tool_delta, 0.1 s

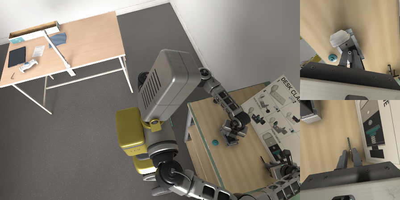R 502 1045 188, -10 91 41, 97 0 24, 17. L 342 1044 358, 0 100 0, 90 0 -44, 14. Base. Camera 1106, -10 86 51, 99 11 0

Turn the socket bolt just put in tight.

R500500500500500500500 L500500500500500480500 B500500500
